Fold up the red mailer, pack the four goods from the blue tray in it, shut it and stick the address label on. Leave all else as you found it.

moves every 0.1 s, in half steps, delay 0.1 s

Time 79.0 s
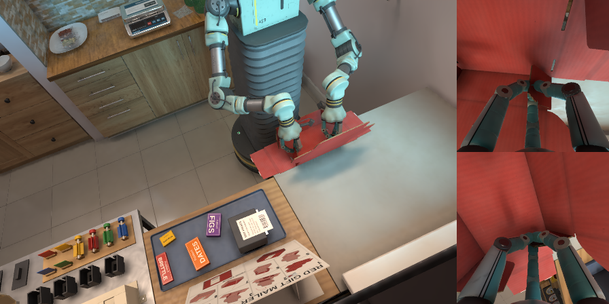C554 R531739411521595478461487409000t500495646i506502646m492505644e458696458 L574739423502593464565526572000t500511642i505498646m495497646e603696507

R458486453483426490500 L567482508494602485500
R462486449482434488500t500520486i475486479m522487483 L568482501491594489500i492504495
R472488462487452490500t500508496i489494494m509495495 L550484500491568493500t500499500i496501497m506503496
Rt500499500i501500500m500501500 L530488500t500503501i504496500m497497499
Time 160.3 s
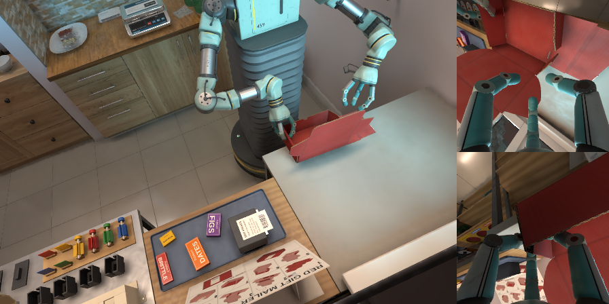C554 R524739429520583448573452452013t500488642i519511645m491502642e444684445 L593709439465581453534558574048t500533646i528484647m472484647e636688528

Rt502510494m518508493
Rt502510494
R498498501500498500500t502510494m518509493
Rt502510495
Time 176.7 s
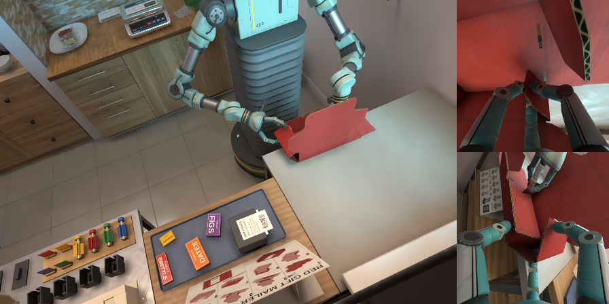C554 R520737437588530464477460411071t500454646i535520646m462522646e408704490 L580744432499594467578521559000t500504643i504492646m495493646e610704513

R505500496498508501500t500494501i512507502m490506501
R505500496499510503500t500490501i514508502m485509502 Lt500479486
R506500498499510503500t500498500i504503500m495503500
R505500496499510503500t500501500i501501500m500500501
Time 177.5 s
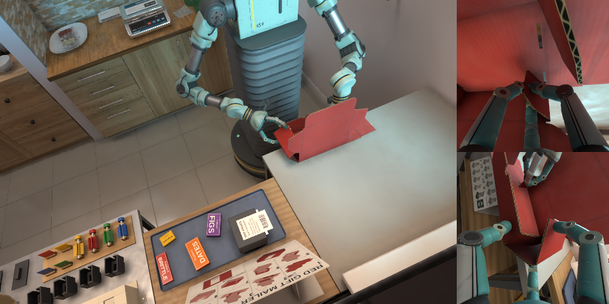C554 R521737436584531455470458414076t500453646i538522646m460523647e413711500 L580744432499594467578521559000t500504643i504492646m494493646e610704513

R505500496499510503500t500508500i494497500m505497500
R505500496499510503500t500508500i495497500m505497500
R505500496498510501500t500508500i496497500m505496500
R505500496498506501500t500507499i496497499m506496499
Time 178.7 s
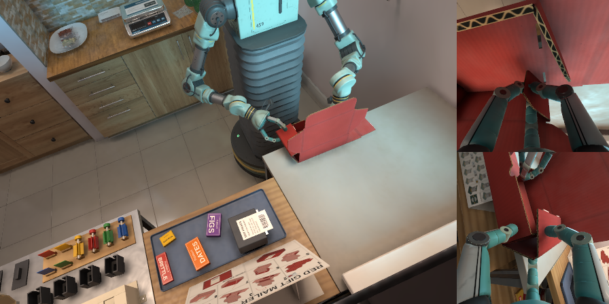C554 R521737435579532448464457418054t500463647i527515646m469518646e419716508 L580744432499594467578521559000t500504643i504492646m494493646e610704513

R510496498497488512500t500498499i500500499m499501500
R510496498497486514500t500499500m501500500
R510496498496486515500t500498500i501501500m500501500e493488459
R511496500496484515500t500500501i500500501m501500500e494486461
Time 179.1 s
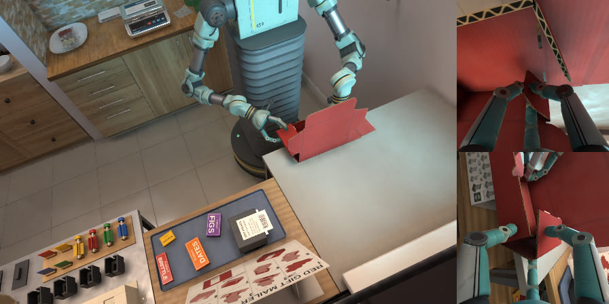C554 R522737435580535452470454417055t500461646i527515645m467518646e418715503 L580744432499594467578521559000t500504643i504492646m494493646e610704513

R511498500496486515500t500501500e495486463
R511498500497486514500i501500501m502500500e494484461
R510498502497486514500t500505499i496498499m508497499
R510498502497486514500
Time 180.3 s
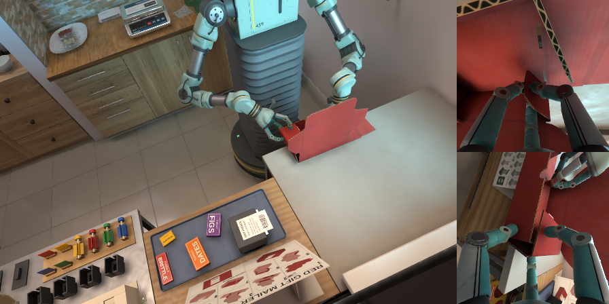C554 R525737435573558464511437423054t500462646i526515645m466516646e418708485 L580744432499594467578521559000t500504643i504491646m494493646e610704513

R503496481516452547500t500491500i513507501m496507500
R502498480535448546500t500493500m498507500
R499500478546446545500t500492500i513507500m497508500
R499498478549448542500t500498500i503502500m500506500
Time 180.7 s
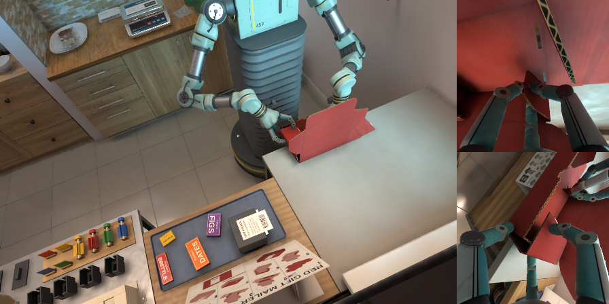C554 R525738433563576481544446428071t500455646i536521646m462520646e423699467 L580744432499594467578521559000t500504643i504491646m494493646e610704513

R501498482538460538500t500503500
R505498487523472533500i501500501m499501501
R507502491509484531500t500505500m499499500
R508506492499492529500t500505500
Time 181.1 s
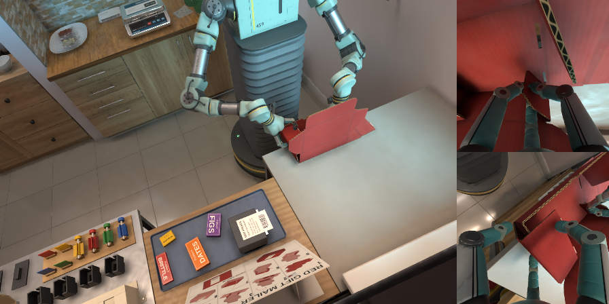C554 R524738431547588511568473432078t500455646i543525646m461524646e432688451 L580744432499594467578521559000t500504643i504491646m494493646e610704513

R507510495495498528500t500505500
R507512495492500527500t500505500i499500500
R507516497492500527500i492497500m507496500
R507518497490500528500t500504499i489496500m508495499
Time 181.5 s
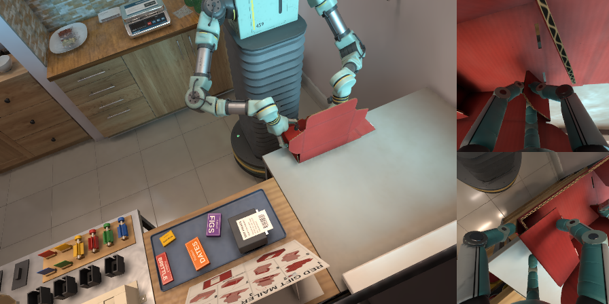C554 R525738430534593512573481435077t500460646i546524646m460523646e439684446 L580744432499594467578521559000t500504643i504491646m494493646e610704513

R506522499485502526500m507496499
R503528501478504525500e535508496
R503532501473504523500
R499532503468506521500
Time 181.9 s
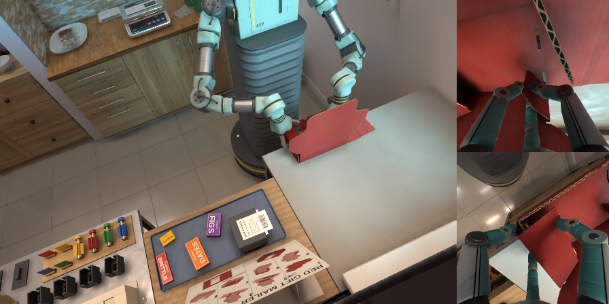C554 R526739430524597506575485436067t500463646i545523645m467519645e444682444 L580744432499594467578521559000t500504643i503491646m494492646e610704513

R499540503465506520500
R497546503462506519500
R497552503461506521500
R494554502461506521500
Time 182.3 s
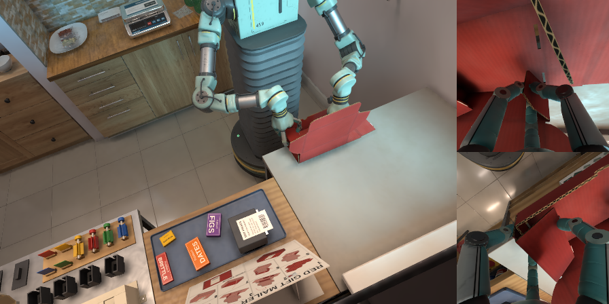C554 R526740430520598490574479437070t500463646i548525643m467518645e446684444 L581744432499594467578521559000t500504643i503491646m494492646e610704513

R496542500469504520500
R493542499481504517500
hold
Ri491493504
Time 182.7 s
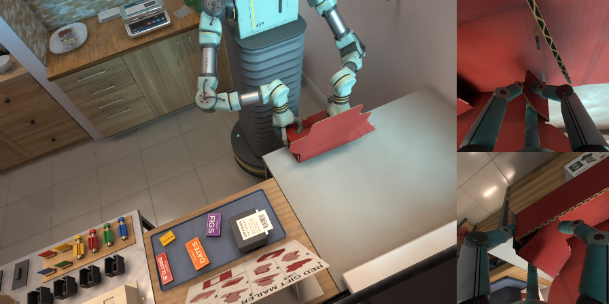C554 R527741431517595475575471440069t500463645i545527642m466518646e447686445 L581744432499594467578521559000t500504643i503492646m494492646e610704513

hold
hold
R492528492
R492516492
R492504492501504513500
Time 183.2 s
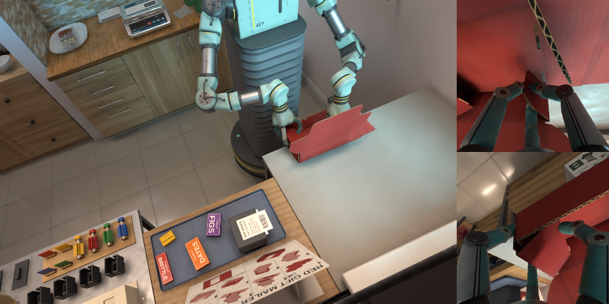C554 R527742431517595474575470441069t500463645i544528642m466518646e447687446 L581744432499594467578521559000t500504643i503491646m494492646e610704513

R494496492508504508500
R493494490518502501500
R493496490530500494500
R493494490537498486500i488494501m501501500
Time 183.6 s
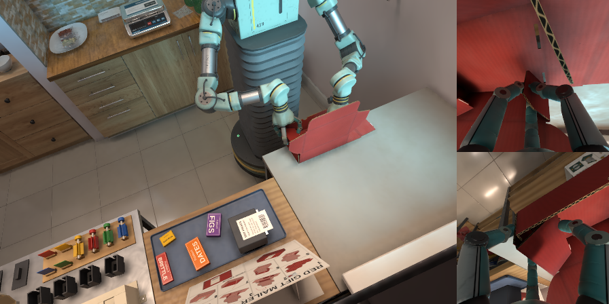C554 R526740430516596478575473439070t500463646i547527645m467518645e447685444 L581744432499594467578522559000t500504643i503491646m494492646e610704513

R494492492541496480500m500501500
R496488491542496477500i488493500m501500500
R497486493542496477500t500502500i486492499m502499500 L501528506
R498486494531498482500t500504499i484491498m504499499 L502522504
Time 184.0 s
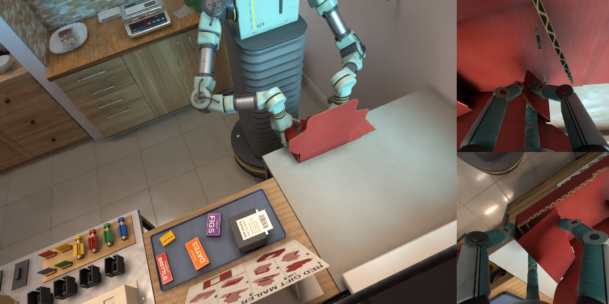C554 R526740430525597498574480436072t500463646i548528647m467518645e443684445 L580744432499594467578522559000t500504643i503491646m494492646e610704513

R501490497i488493499m503499500 L503514503
R502496499508500494500t500506499i493496499m504498500 L504508500
Ri495497500 L504500498
Rt500504500i498499500m502500500 L505494496
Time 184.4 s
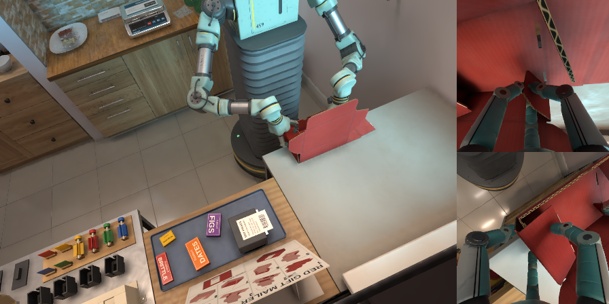C554 R525738429532594511573483434059t500464646i535520646m469517645e440683445 L580744432499595468578521559000t500504643i504491646m494493646e610704512

Rt500502500m499501500 L505488496
Rt500503500m500501500 L503488497
Rt500502500
Ri500500501m500501500 Lt500478485
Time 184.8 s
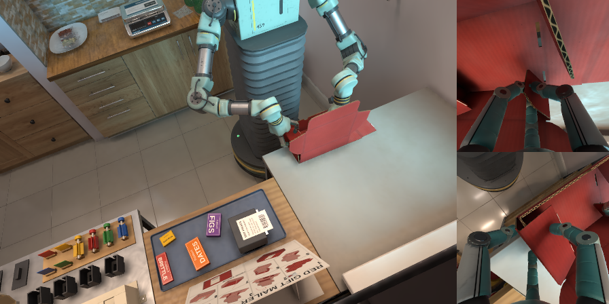C554 R526738429532594512573483434057t500466646i534520646m470517645e440683445 L581743431499595469578520559000t500505644i504492646m494493646e610703511

hold
Rt500501500m499501501
hold
hold
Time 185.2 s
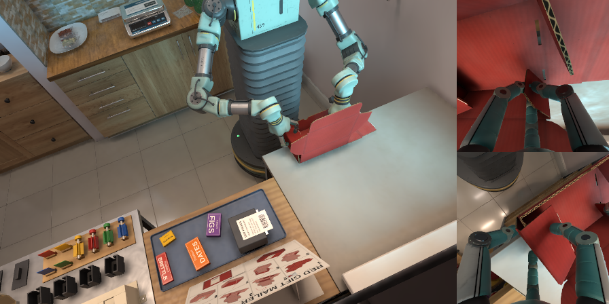C554 R526738429532594512573483434058t500466646i535520647m469518646e440683445 L581743431499595469578520559000t500505644i504492646m494493646e611703511

R501502502t500499500i500500499m499501500
R501504502t500497500m498501500 L500496500
R501506502t500495500i499499500 L500494500
R500506500t500498500i497498500m500500501 L501494497
R500508500498500505500t500501500i499500500m501499500
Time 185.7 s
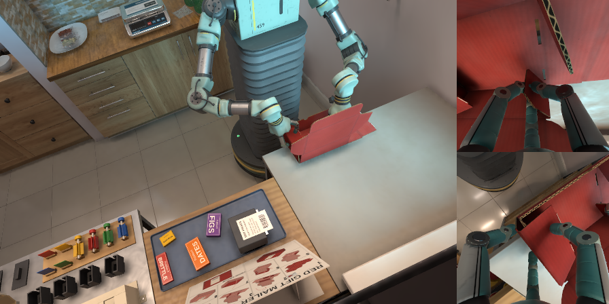C554 R526739429533594512573483434061t500462646i535520646m467519646e440683445 L581742430499595469578520559000t500505644i504492646m494493646e611703511

R502508499495500513500t500507499i494497499m507496498 L500496500
R503508501493500518500i493497499m507496498
R504508500492500521500t500506499i493496499m507496498
R504508500485500520500t500504499i493496499m505497499
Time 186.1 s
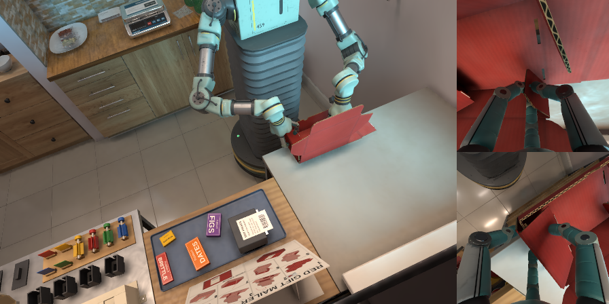C554 R526740429527596510574486435051t500468646i532518646m473516645e442683444 L581742430499595469578520559000t500505644i504492646m494493646e611703511

R503512501479502516500t500504500
R502516504471502515500t500504500i494497499m504498500
R500518504468504512500i494498499
R501518506465504511500t500503500i495498500m504498500
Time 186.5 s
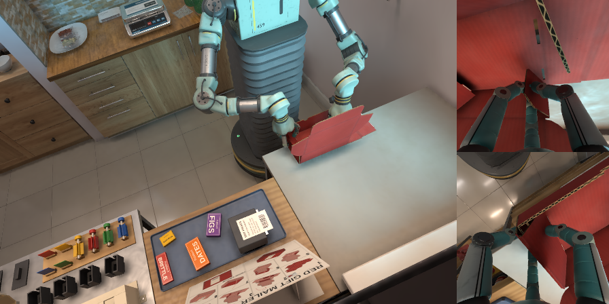C554 R526742428518598499575486436041t500472645i527515645m477513645e446682443 L581742430499595469578520559000t500505644i504492646m494493646e611702511

R501518506465504511500t500504499i495498499m504498499
R501518506465502511500t500505499i494497499m505498499e519528514
R501518506467502510500t500505499i493496499m505497499e522528515
R500514504476502506500t500505499i493496498m506497498
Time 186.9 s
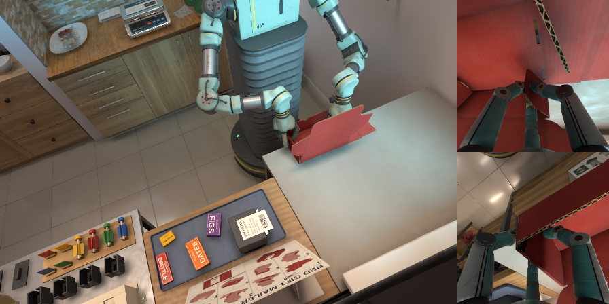C554 R526745428512597481575478438032t500477645i522513644m481511644e448685444 L581742430499595469578520559000t500505644i504492646m494493646e611703511

R502506504t500505499i494496498m506497498
Rt500503500i497498500m503499500
Rt500500501i501500501m500501501
R501498502498500501500t500498501i503501502m498502502
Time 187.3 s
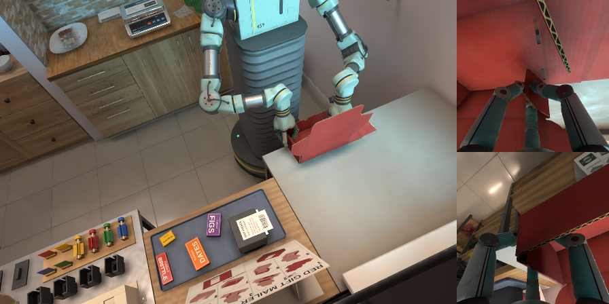C554 R526747428510596473575475439023t500480644i518511644m484508644e450687446 L581742430499595469578520559000t500505644i504492646m494493646e611702510

Rt500498501i503502501m498502501
Rt500498501i503502501m497502501
Rt500498501i502501501m498502501
Rt500498501i502501501m498502501
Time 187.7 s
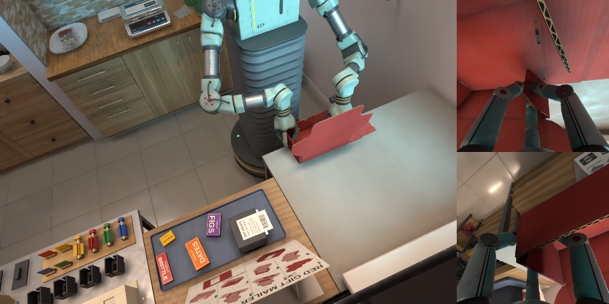C554 R526747428510596473575475439030t500478646i522513645m481510645e450688446 L582742430499595469578520559000t500505644i504492646m494493646e611702511

hold
hold
Rt500499500m499501500
hold
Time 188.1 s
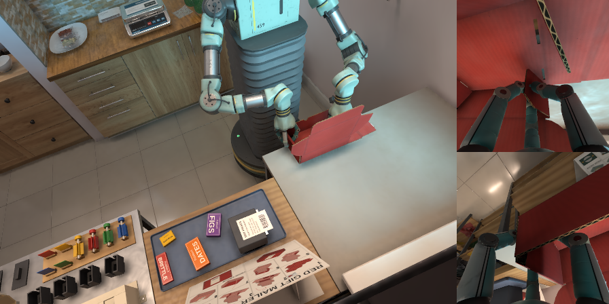C554 R526747428510596473575475439034t500477646i524514646m480511646e450688446 L581742430499595469578520559000t500505644i504492646m494493646e611703511

R498500501t500504498i495497498m505498498
R496500500t500508497i489493496m510494496
R493502499t500511495i485491493m514492493
R493500499t500512495i484491492m515492492
R495498498t500511495i485491491m514493492
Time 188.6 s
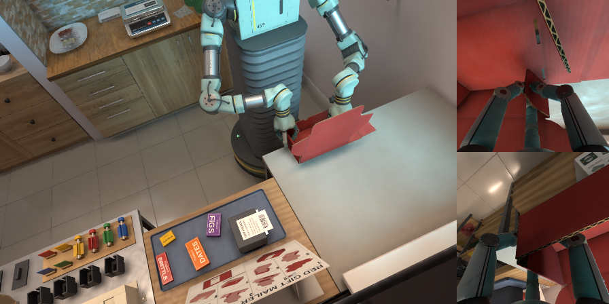C554 R526747428510596473575475439020t500483644i518510644m486507643e450688446 L581742430499595469578520559000t500505644i504492646m494493646e611703511

Rt500508496i487493493m511495494
R498494501
Rt500509496i485492492m511496495
R499492503
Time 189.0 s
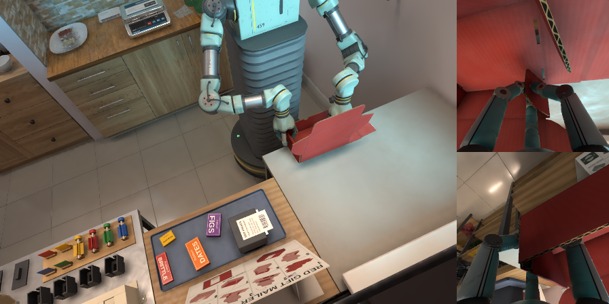C554 R525747428510596473575475439007t500489641i513507642m493502639e449688446 L581742430499595469578520559000t500505644i504492646m494493646e611703511

R499492503
R501492502t500508496
R501492502
hold
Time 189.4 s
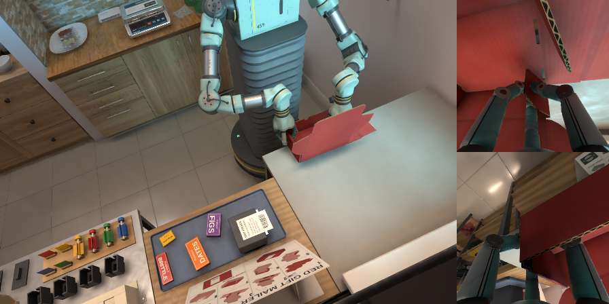C554 R525747428510596473575475439006t500490642i513507642m493501640e449687446 L581742430499595469578520559000t500505644i504492646m494493646e611702511

R501492502
hold
R501492502
hold
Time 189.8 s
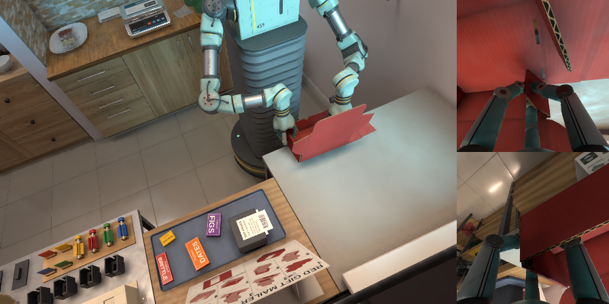C554 R525746428510596473575475439006t500490642i513507642m493501640e449687445 L581742430499595469578520559000t500505644i504492646m494493646e611702511

R501492502
Rt500509495i483491490m512496493
R502492504t500512493i480489487m514495490
Rt500514492i478488485m517493488
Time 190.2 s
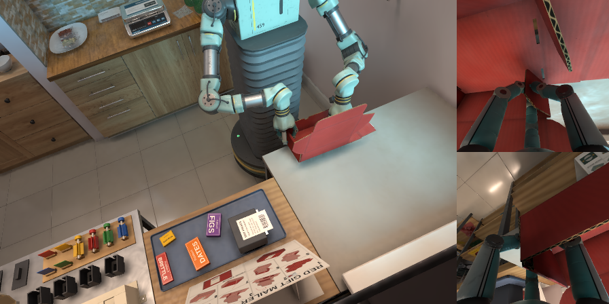C554 R525745428510596472575475439006t500490642i513507642m493501640e450687445 L582742430499595469578520559000t500505644i504492646m494493646e611702511

Rt500515491i477487483m518493486
hold
hold
R501506502
R499516503 L501498502499504498500
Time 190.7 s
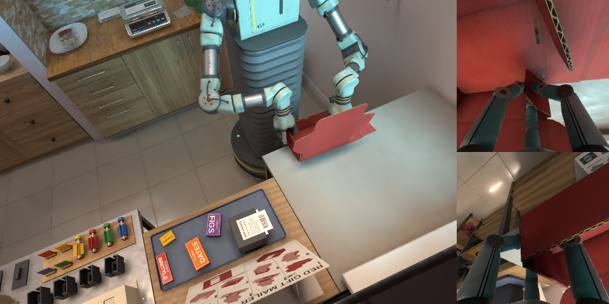C554 R525745428510596472575475439005t500490642i513507642m494500640e450687445 L582742430499595469578520559000t500505644i504492646m494493646e611702511

R499518503 L510498509498524496500e509500511
L522496515494548492500
L531496521493570488500
L536494523493578488500t500483489i477517480m524517480
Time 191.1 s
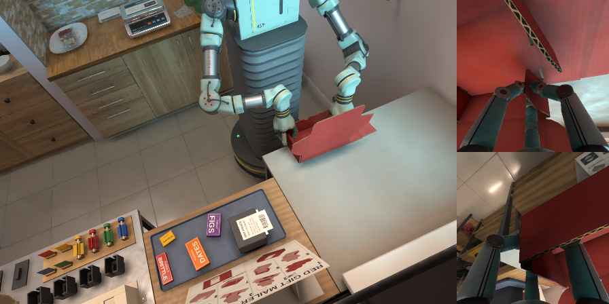C554 R526748428510596473575475439004t500491642i513507642m494500640e450688446 L583742431497595469586519548000t500505644i504492646m494493646e612702512

Rt500517490i475486483m520492486 L528494518493562490500t500494497i491507495m509506495
L518496512495540493500t500501500i501500500m499500500
L507496506t500502500i502499500m498499500
Lt500502499i503499499m498499499
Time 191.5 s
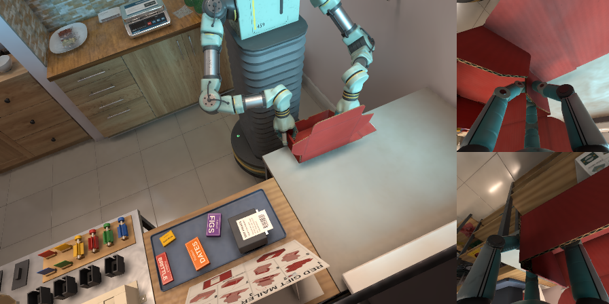C554 R526748428510596473575475439004t500491642i513508643m494500640e450688446 L587742434491594468597515518003t500507645i505491647m492492647e619700516

Lt500503499i503498499m497499499
Lt500511501i510497500m492497500
Lt500513502i511498501m492498500
L499494503t500509502i508500501m494499500
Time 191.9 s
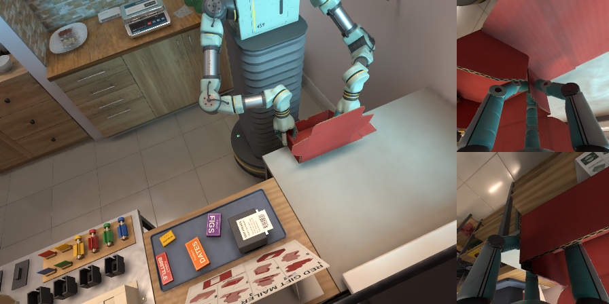C554 R525748428510596473575475439004t500491642i513508643m494500640e449688446 L588742434491594467598515516015t500515645i511489646m487490647e619700517

L501480508t500503501
L503460516t500499501i501501500
L507430525
L505412531t500497500i497503500m503503500
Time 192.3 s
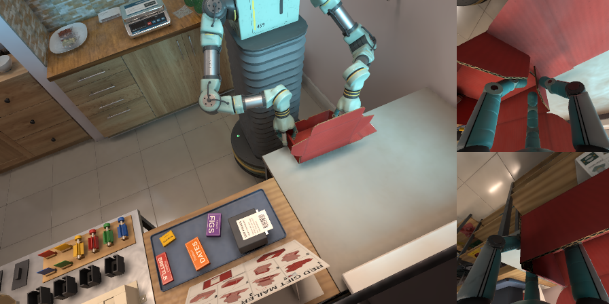C554 R526748428510596473575475439004t500491642i512508643m494500640e450688446 L588739435491594467598515516023t500520647i517490647m483490646e620699517

L493412523502496506500t500494500i496503500m504503500e528462484
L474426509505490511500i496503500
L434444483510480524500t500495500i495503500m504502500
Rt500514491i478486484m517493487 L398456461513470536500t500495500i495503500m504502500
